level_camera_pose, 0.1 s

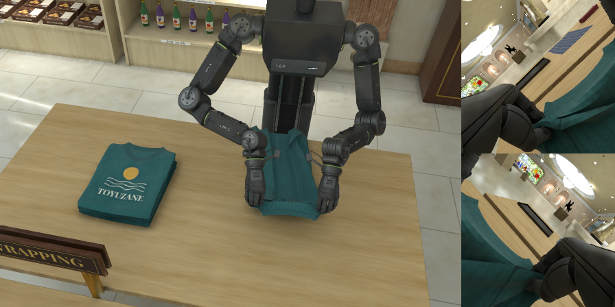R 106 1091 853, 1 97 -24, 3 -24 -97, 0, tips 12 29 104, 18 40 105, 3 37 105, -11 38 102, -23 40 92. L 300 1091 830, -6 97 -24, 23 24 94, 1, tips 13 -25 104, 18 -39 104, 4 -38 105, -11 -39 102, -23 -39 92. Base. Camera 2055, 1 71 70, 100 -1 0
R526773463501597476503476403000t500500500i500500500m500500500r500500500l500500500 L575773458494597476523524594001t500500500i500500500m500500500r500500500l500500500 B500500500

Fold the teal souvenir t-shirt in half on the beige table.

R527767467501596472503472404000t505533482i497481489m502491494r500501500l500501500 L575767462493596473523528593000t504467484i497518490m501509494l500499500
